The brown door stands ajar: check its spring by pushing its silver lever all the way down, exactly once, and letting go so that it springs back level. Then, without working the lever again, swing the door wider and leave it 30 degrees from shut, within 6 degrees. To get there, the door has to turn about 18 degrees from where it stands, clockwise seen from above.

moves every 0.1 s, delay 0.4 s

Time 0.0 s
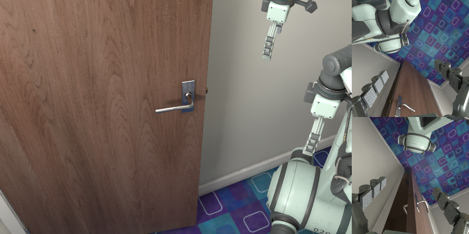C550 R568698485500600500462500407116e640669518 L582703406500600500462500407116e621682342

hold
L495503503503499500500e494503496
L486507508507497501494e484508490
L477512512511494501500e480512487
L471516515514492502491
L468518518516492502500
L467518519517492502495
L466518518518492503500
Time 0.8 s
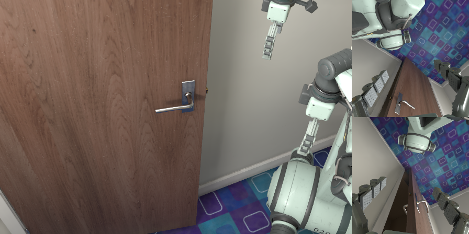C550 R568698485500600500462500407116e640669518 L576706410499600509467509406110e616685339

L466517518518491503496
L467517518517491503500e489518486
L466518518517492503496e490518487
L466517518517492503500
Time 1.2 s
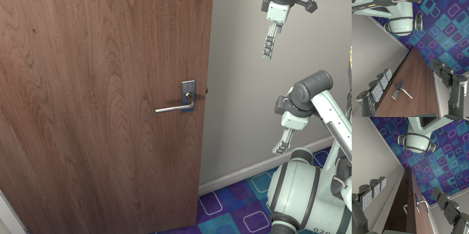C550 R568698485500600500462500407116e640670518 L560715419493593536479534408100e609692333

L466517518517491502496
L466517518517491502500
L466517518518491503495
L467517517518491503500
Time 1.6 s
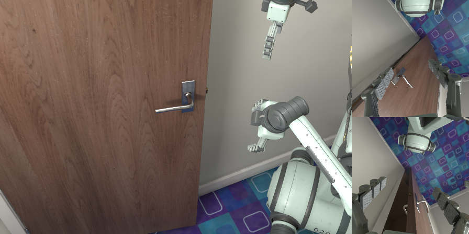C550 R568698485500600500462500407116e640669518 L545723427485581557489556418092e603700328

L467517517517491503496
L466517517517491503500e488513497
L466517517517491503496
L466517517517491503500
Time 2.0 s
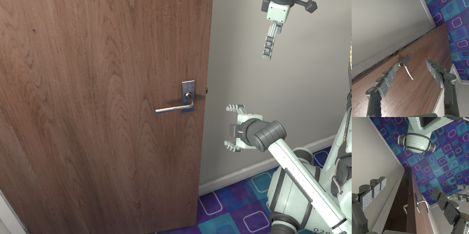C550 R568698485500600500462500407116e640669518 L531730435474563573497575434083e596709323

L466517517517492503496
L466517517517492502500
L466516517517491502500
L470515514515492502500
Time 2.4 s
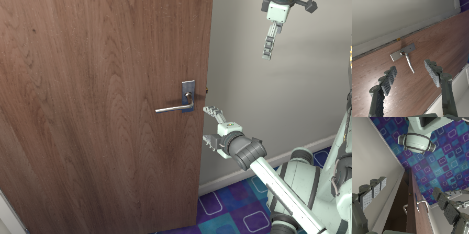C550 R568698485500600500462500407116e640669518 L516738443462542583502589455075e590714323

L476512511512493502500
L484508507508495502500
L494503503504498501497
L499500500
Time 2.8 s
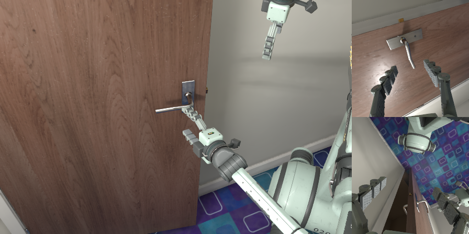C550 R568698485500600500462500407116e640669518 L502745450452521585504597478073e579716327

hold
hold
hold
hold
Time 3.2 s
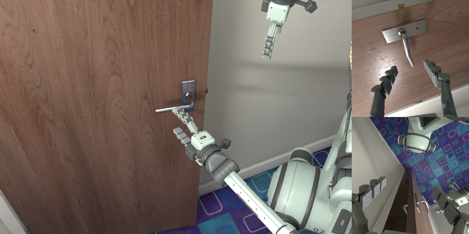C550 R568698485500600500462500407116e640669518 L500746452449516585503599484072e575717330

L493502511
L485505524
L480508533
L479508534
L484509527
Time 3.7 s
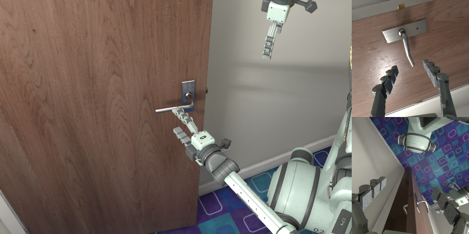C550 R568698485500600500462500407116e640669518 L499746454449516585503599483070e573716332

L489512517
L494517507e488510507
L498523501e490514501
L501528499
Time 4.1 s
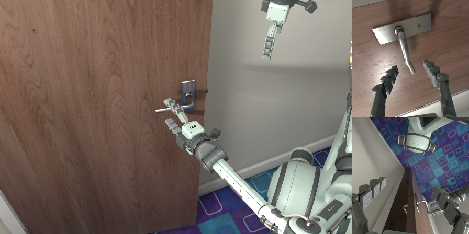C550 R568698485500600500462500407116e640669518 L491750467449516585504598483070e561711346

L504531500
L508530501
L511524502
L510517502
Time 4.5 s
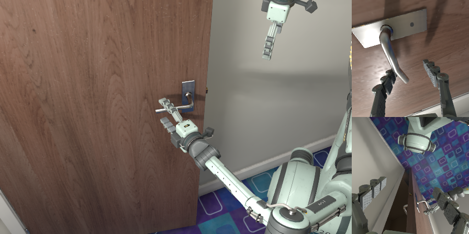C550 R568698485500600500462500407116e640669518 L489758469449516585503599484070e556715348

L508512502
L508512501498501500500
hold
hold
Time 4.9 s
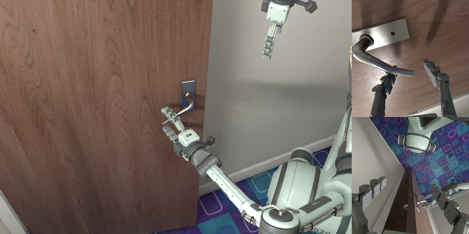C550 R568698485500600500462500407116e640669518 L491768470448515584503599485071e554718350

L500491500
L492471499
L491453500
L497456503
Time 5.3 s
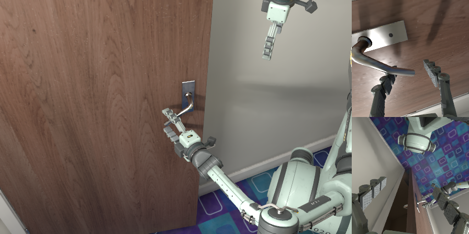C550 R568698485500600500462500407116e640669518 L491768470448515584504599485072e554718350

L499473503
L499491501
hold
hold
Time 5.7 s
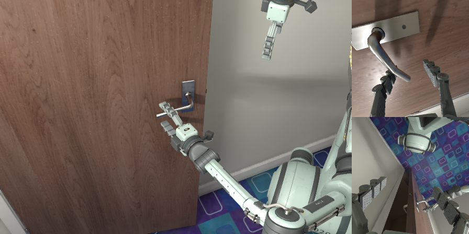C550 R568698485500600500462500407116e640669518 L489752470449517585504598483070e559711349

L500500500500500500460
L500500500500500500460
L500500500500500500460
hold
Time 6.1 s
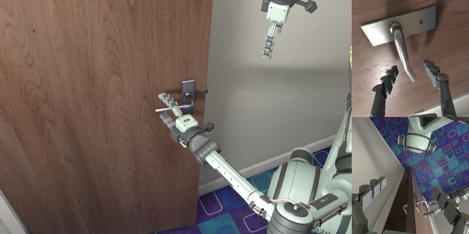C550 R568698485500600500462500407116e640669518 L489750470449517585503598483070e559710349

L500500500500500500460
L500500500500500500460
L500500500500500500460
L500500500500500500470
hold
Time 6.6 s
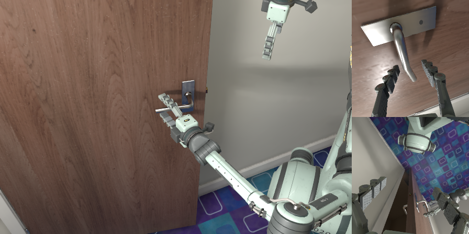C550 R568698485500600500462500407116e640669518 L489750470449517585503598483050e559710349

hold
L500501498
L501501491500502502500
L502501483500504502500
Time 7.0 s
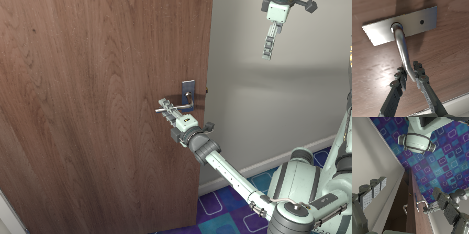C550 R568698485500600500462500407116e640669518 L489750470449517585504598483016e559710349

L503501475500505502500
L503501471500505503500
L501501466500505503500e512564468
L500502460500506503500e519547473
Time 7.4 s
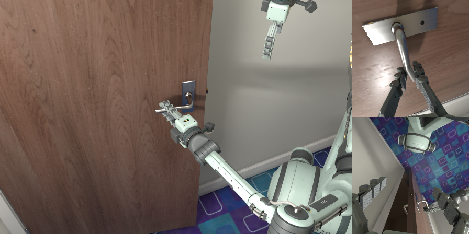C550 R568698485500600500462500407116e640669518 L489750467452518586505598483015e560716343

L499502455500507503500e523526478
L498502452500507502500e523513482
L496501451500508503500e520508486
L495501454500507503500e515506490
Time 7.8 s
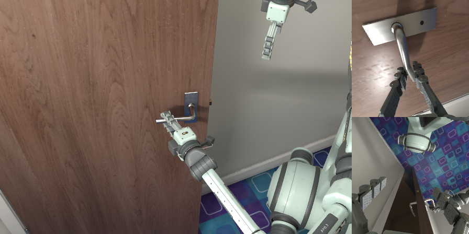C550 R568698485500600500462500407116e640669518 L490750452461518590503598482015e565741329

L494501460500506503500e511502494
L495501470500505503500e505500497
L495501479500503502500e502500499
L497501490500501502500e501498500
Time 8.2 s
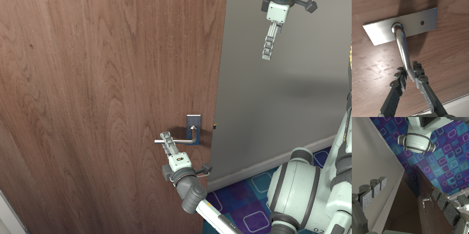C550 R568698485500600500462500407116e640669518 L489750431473517595501598483015e574746322

hold
hold
L499501502500500503500
hold
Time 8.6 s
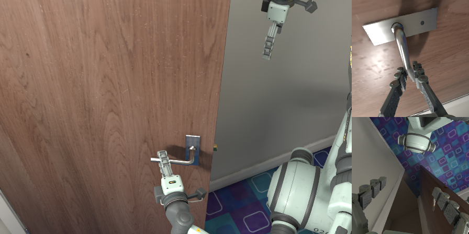C550 R568698485500600500462500407116e640669518 L487750420479517596500599483015e575745321

hold
L499501499500500503540
L499501499500500503540
L499501498500500502540
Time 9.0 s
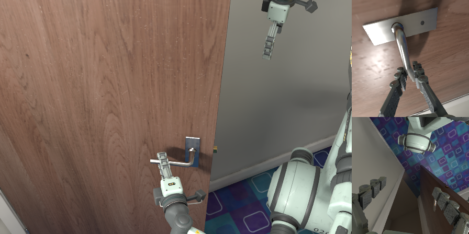C550 R568698485500600500462500407116e640669518 L487750420479517596500598483015e575745321

L499501498501500502540
L500499498501500502540
L501498496500499501535
L503497490
L505497481
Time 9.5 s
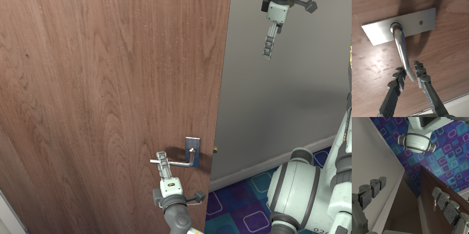C550 R568698485500600500462500407116e640669518 L487750420479516596499599483041e575745321

L508495467
L510492457
L511492455
L510494459500501500500
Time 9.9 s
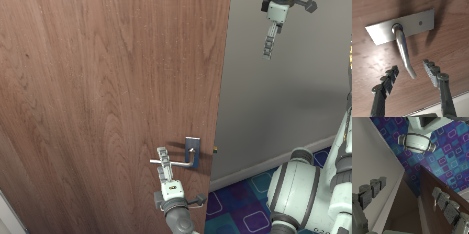C550 R568698485500600500462500407116e640669518 L489749413478517596498598483070e578747319

L507495470
L504497481
L502498492
hold
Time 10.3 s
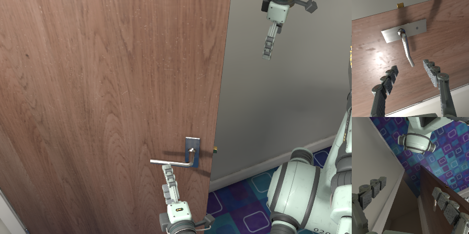C550 R568698485500600500462500407116e640669518 L493746394478516596498598483070e586754315

L500500500
hold
hold
hold
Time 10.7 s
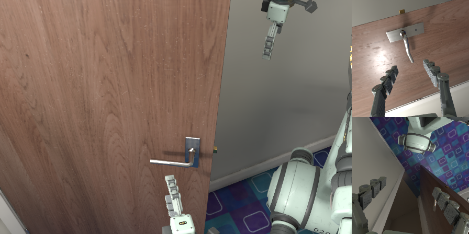C550 R568698485500600500462500407116e640669518 L494745391478516596498598483070e588756315

hold
hold
hold
hold
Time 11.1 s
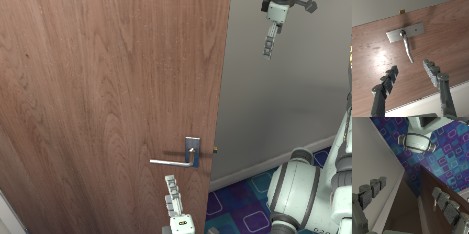C550 R568698485500600500462500407116e640669518 L494745391478516596498598483070e588756315

hold
hold
